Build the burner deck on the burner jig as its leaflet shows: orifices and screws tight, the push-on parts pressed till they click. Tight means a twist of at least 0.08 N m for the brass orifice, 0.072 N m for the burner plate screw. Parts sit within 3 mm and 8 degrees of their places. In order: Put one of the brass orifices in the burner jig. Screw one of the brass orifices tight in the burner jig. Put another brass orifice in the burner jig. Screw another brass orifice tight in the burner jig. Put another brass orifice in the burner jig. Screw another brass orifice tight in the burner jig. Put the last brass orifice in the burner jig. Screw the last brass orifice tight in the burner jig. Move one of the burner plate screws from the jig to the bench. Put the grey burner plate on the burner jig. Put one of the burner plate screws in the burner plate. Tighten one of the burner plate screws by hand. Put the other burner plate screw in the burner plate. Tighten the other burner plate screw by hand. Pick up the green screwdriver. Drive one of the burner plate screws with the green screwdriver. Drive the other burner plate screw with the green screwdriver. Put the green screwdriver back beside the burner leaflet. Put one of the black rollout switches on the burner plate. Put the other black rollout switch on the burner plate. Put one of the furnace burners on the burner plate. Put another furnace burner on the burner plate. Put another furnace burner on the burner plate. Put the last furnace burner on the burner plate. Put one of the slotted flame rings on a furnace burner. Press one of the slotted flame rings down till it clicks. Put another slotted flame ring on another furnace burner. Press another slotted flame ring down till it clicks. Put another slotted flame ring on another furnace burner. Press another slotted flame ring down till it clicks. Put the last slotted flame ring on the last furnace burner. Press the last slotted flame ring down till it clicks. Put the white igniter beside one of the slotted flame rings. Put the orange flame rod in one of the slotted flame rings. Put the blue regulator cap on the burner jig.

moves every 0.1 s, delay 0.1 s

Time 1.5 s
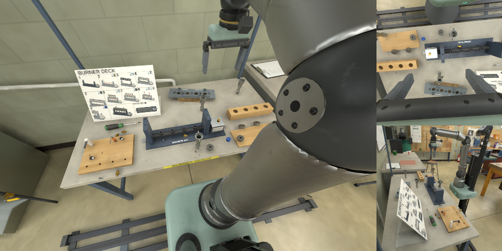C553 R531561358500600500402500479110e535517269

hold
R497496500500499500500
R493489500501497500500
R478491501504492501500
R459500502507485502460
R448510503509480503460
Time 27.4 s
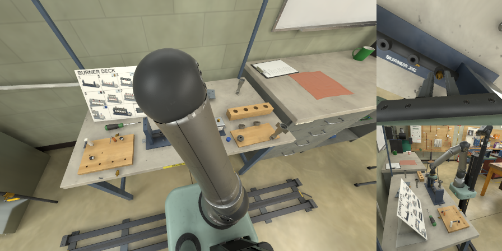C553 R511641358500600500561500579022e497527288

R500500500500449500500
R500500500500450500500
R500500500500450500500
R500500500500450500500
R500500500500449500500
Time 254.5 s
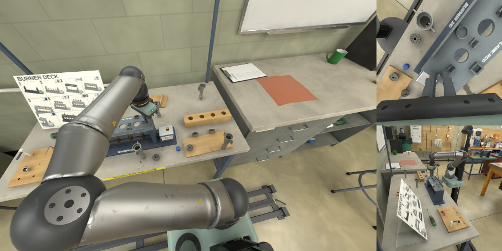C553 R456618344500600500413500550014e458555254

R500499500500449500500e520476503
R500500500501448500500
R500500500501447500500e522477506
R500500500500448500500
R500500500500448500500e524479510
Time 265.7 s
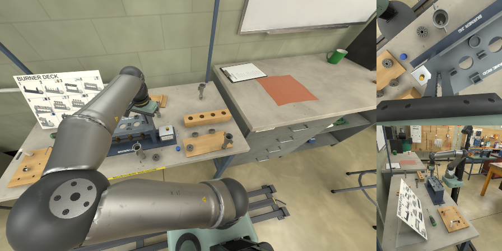C553 R456619344500600500408500539008e462551254

R499499500500535500500
R499499500500520500500e492511499
hold
hold
R499499500500500501510
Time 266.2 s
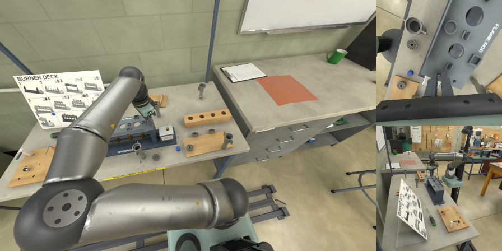C553 R456619344500600500433500575008e456559253

R499499500500500501506
R500500500
hold
R501500500500497500500
R501500500500484500500
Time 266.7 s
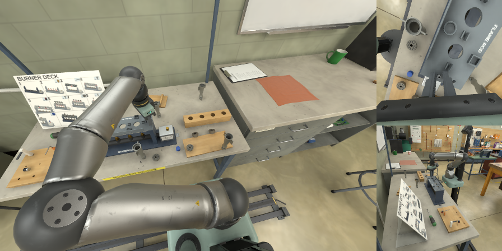C553 R456618344500600500433500574014e456558253

R500500500500470500500
R500500500500459500500e514482501
R500500500500451500500
R500500500500448500500e520476504
R500499500501448500500
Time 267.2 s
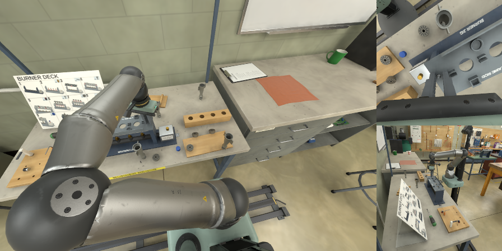C553 R456619344500600499401500512014e463550254

R500500500501448500500e523477506
R501500500500448500500
R500500500500448500500e525479510
R500499500500448500500
R500500500500448500500e524483512
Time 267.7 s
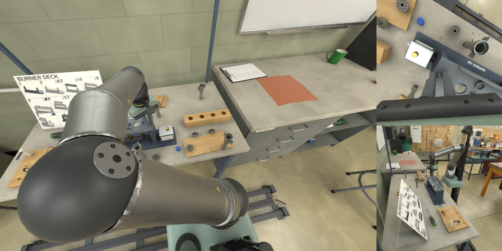C553 R456619344500600500437500423014e476537259

R500500501500447500500
R500500500501448500500e523486512
R500499500501448500500
R500500499500448500500e519489512
R500500500500448500500
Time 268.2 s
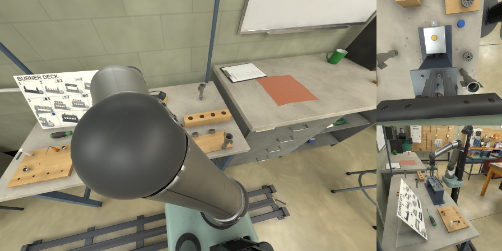C553 R456618344500600500532500405014e489528266

R499500500500448500500e516493511
R500499500500448500500
R500500500500448500500e513496509
R500500500500449500500
R500500500500455500500
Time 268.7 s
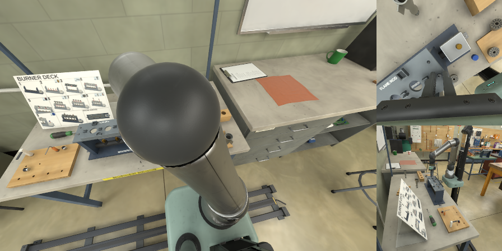C553 R456618344500600500597500477014e498524272

R500500500500465501500e506498504
R500500500500480500500
R500500500500493500500
hold
R500500500
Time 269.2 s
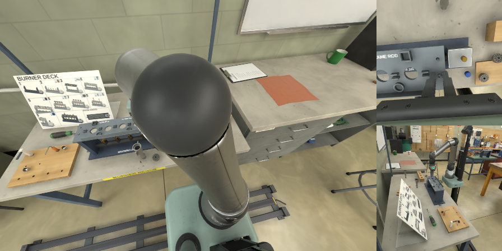C553 R456618344500600500598500521014e501523274

R499500500500501500486
hold
hold
hold
R499500500500502500500
R499500500500515500500
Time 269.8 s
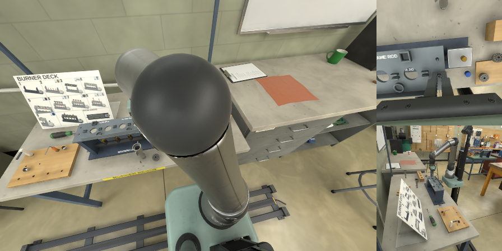C553 R456618344500600500598500520008e501523274

R499500500500530500500
R499500500500541500500e492502493
R499500500500549500500
R499500500500553500500e487504490
R499500500500553500500
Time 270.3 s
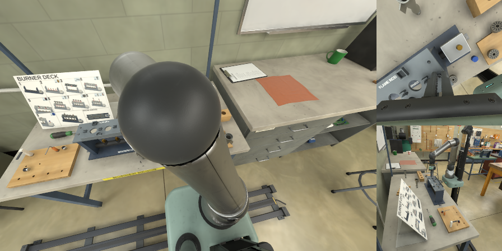C553 R456618344500600500592500461008e498524272

R499500500500553500500e484507488
R499500500500553500500
R499500500500553500500e480510486
R499500500500553500500
R499500500500553500500e476514486
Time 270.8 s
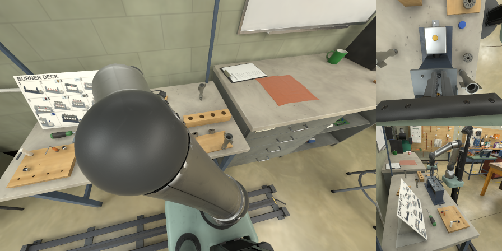C553 R456618344500600500516500401008e489528266

R499500500500553500500
R499500500500553500500e474518486
R499500500500553500500
R499500500500553500500e474521488
R499500500500553500500
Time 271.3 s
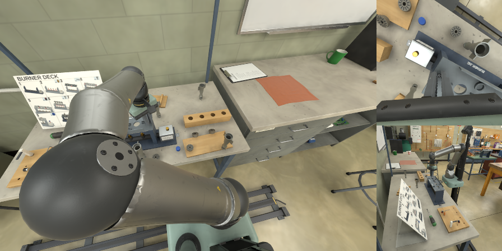C553 R456619344500600499425499434008e475537259

R499500500500552500500e475524491
R499500500500552500500
R499500500500552499500
R499500500500551500500e479526496
R499500500500545500500
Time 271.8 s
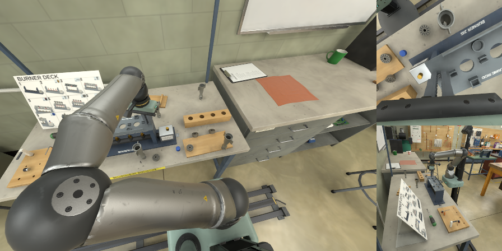C553 R456619344500600499404500530008e462550254

R500500500500536500500
R500500500500520500500
R499500500500506500500
hold
hold
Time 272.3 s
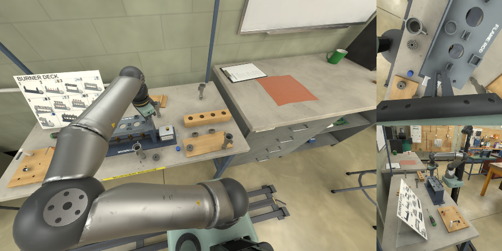C553 R456618344500600499433500574008e457558254

R500500500500500500510
R500500500500500500506
hold
hold
R500500500500492500500
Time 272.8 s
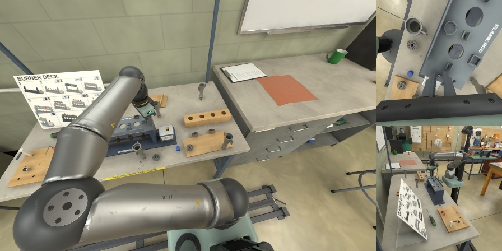C553 R456618344500600499433500575014e457558254

R500500500500477500500e506491500
R500500500500464500500
R500500500500454500500e517479501
R500499500500449501500
R500499500500448500500e522475505
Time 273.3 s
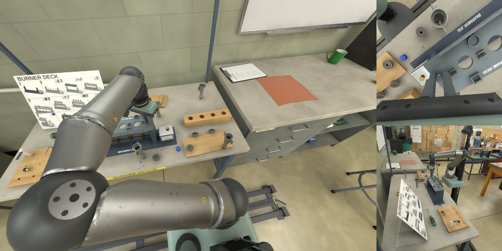C553 R456619344500600500403500523014e462551254

R500500500500448500500
R500500500500448500500e523478507
R501500500500448500500
R500500500500447500500e525480510
R500499500500447500500
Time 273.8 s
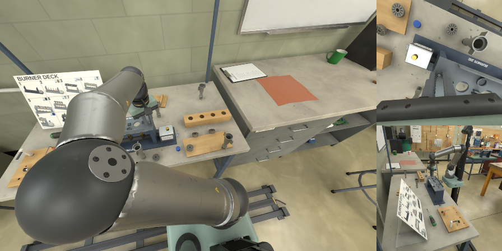C553 R456619344500600499429500429014e475538258

R499499500500448500500e524483511
R500500500500448501500
R500500500500448501500e522487512
R501500500501448500500
R499500500501448500500
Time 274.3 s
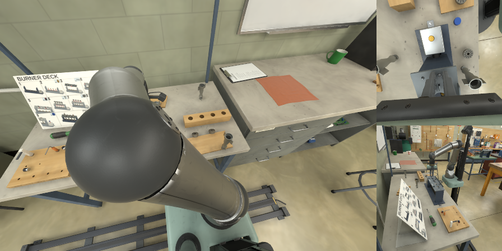C553 R456618344500600500522500403014e488529265

R500499501500448500500e516492511
R500500500500448500500
R500500499500448500500e513495509
R501500500500448500500
R499500500500452500500
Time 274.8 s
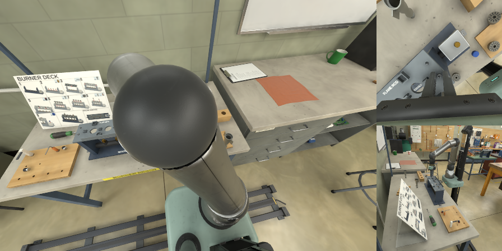C553 R456618344500600500595500467014e497524272

R500500500500459500500e507498505
R500500500500471500500
R500500500500487500500
hold
hold
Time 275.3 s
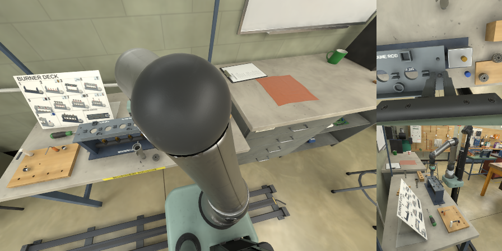C553 R456618344500600500598500521014e501523274

R500500500500501500486
hold
hold
hold
R499500500500502501500
R499500500500515501500
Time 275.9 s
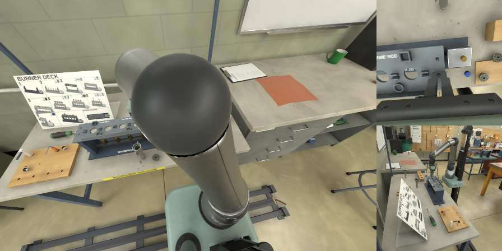C553 R456618344500600500598500521008e501523274

R499500500500530500500
R499500500500542500500e490503493
R499500500500549500500
R499500500500552500500e487505490
R499500500500553500500
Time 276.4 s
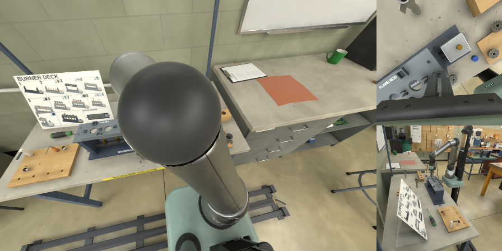C553 R456618344500600500592500461008e498524272

R499500500500553500500e484506489
R499500500500553500500
R499500500500553500500e480510487
R499500500500553500500
R499500500500553500500e476514486
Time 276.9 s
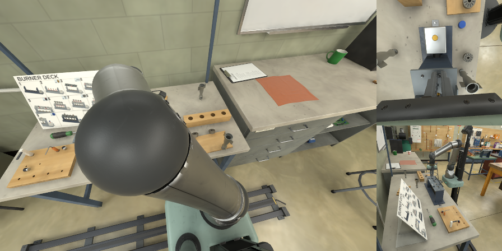C553 R456619344500600500516500401008e489528266

R499500500500552500500
R499500500500552500500e474518487
R499500500500553500500
R499500500500553500500e474522489
R499500500500552500500
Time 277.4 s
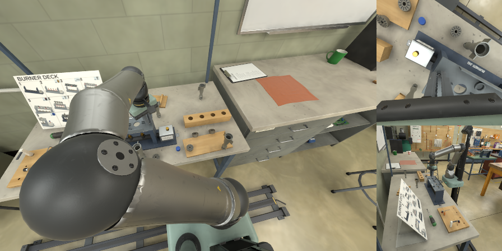C553 R456619344500600500424500435008e476537259

R499500500500552500500e475524491
R499500500500553500500
R499500500500553500500e477526494
R499500500500551500500
R499500500500545500500
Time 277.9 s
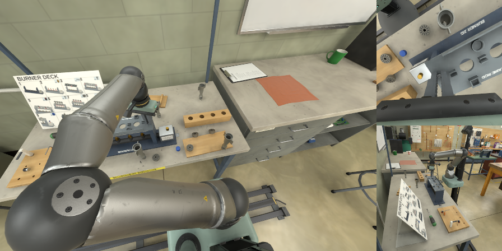C553 R456618344500600500405500530008e462550254

R499500500500535500500e486518498
R499500500500520500500
hold
hold
R499500500500500500510
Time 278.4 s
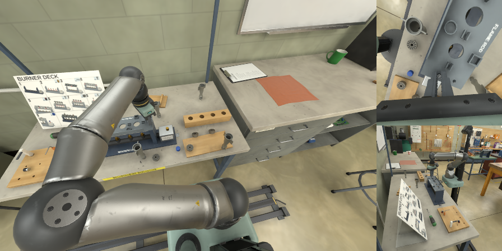C553 R456619344500600500433500575008e456558253

R499500500500500500506
hold
R501500500
R501500500500497500500
R500500500500484500500
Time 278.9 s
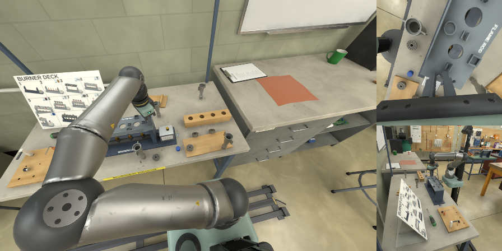C553 R455618344500600500434500575014e456558253

R500500500500469500500
R500500500500457500500e515480502
R500500500500450500500
R500500500500448500500e521476504
R501499500500447500500
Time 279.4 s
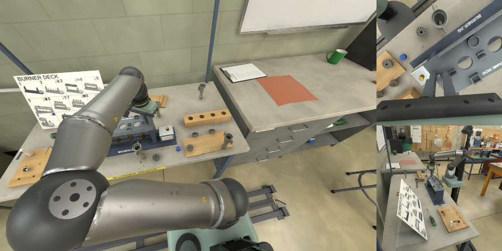C553 R456619344500600500402500521014e463549254

R500500500500447500500e524477507
R500500500500447500500
R500500500500447500500e525479510
R501499500500447500500
R500500500500447500500e524482512
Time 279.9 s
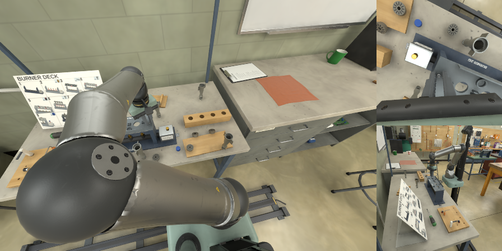C553 R456619344500600500431500427014e477536259

R500500500500448501500
R500500500500454500500e520488511
R500499500500463500500
R499500500500479500500
hold
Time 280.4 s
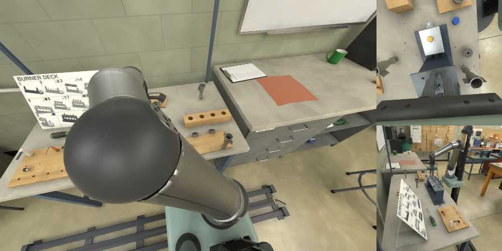C553 R456619344500600499515499401014e489528266

hold
R499500500500500500486
R500500500
hold
hold
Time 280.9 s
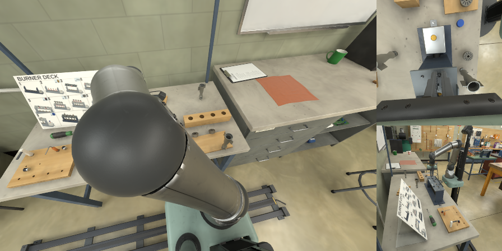C553 R456619344500600499521499402008e489528266

R500500500501503500500
R500500500500516500500e492504494
R500500500500531500500
R500500500500542500500e481512488
R500500500500549500500
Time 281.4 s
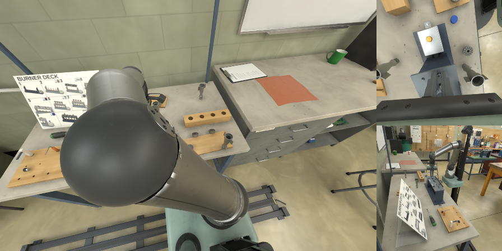C553 R456619344500600500496500400008e487530264

R500500500500553500500e474518487
R500500500500553500500
R500500499500553499500e473521489
R500500499500553500500
R500500499500553500500e475525492
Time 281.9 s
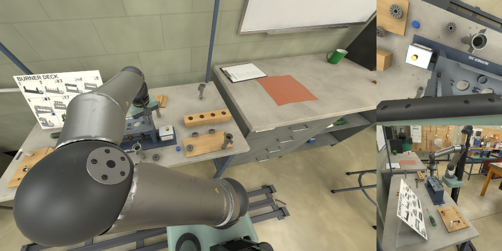C553 R456619344500600500414500449008e473539257

R500500499499553500500
R499500499499553500500e476526495
R499500500500552500500
R499500500500546500500
R500500501500537500500e486519499
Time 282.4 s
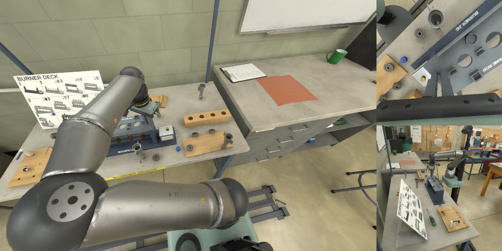C553 R456619344500600500412500547008e460553254

R500500501500521500500
R500500501500507500500
hold
hold
R500500501500500500510
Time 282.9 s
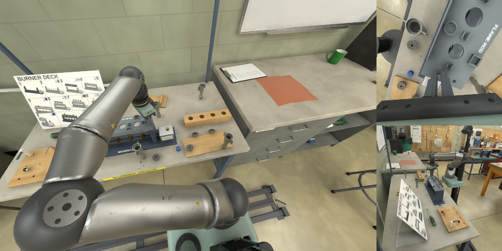C553 R456619344500600499434500575007e456558254

R500500501500499500507
hold
hold
hold
hold
R500495499
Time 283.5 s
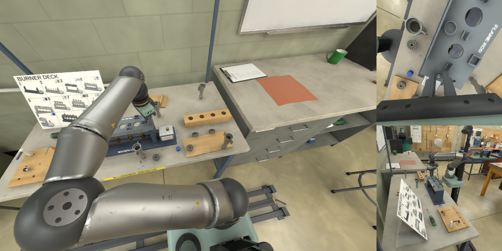C553 R456618344500600499433500574014e456558254

R500489500
R500481500
R500476500
R500479500
R501487500
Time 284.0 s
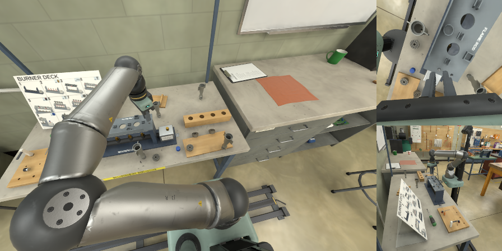C553 R456609344500600500433500574014e458555254

R500494500
hold
hold
hold
B500502500
B500506500
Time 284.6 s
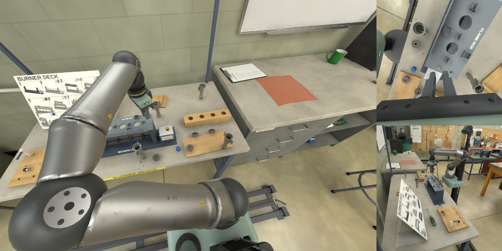C553 R456607344500600499433500574014e460554254

B500512500
B500518500
B500523500
B500529500
B500534500
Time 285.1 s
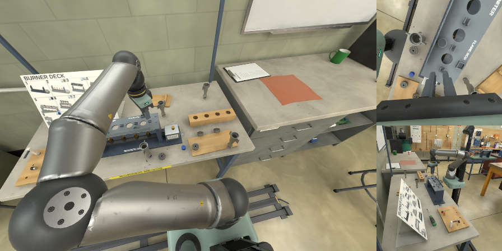C553 R456607344500600499433500574014e461554254

B500539500
B500544499
B500549499
B500553500
B500557500
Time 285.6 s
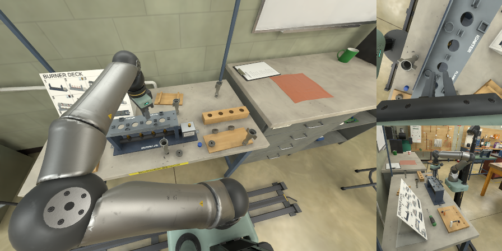C553 R456607344500600499433500574014e462554254

B500560500
B500563500
B500566499
B500568499
B500570500
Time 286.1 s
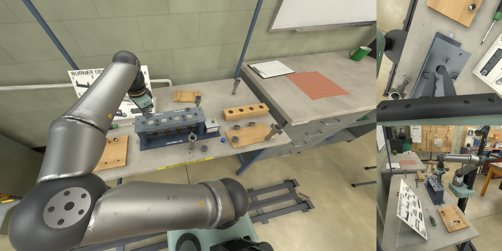C553 R456607344500600499433500574014e463554255

B500571500
B500572500
B500572499
B499571499
B499570500
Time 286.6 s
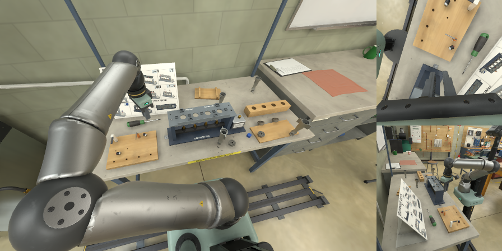C553 R456607344500600499433500574014e464554255

B500569500
B500568500
B500565500
B500562499
B500560499
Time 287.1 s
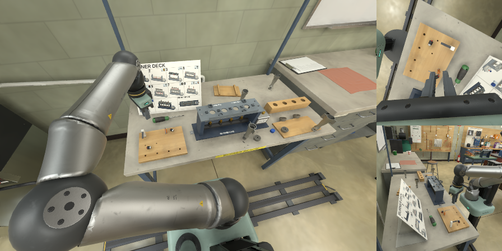C553 R456607344500600499433500574014e463554254

B499556500
B499552500
B500548500
B500543500
B500538500
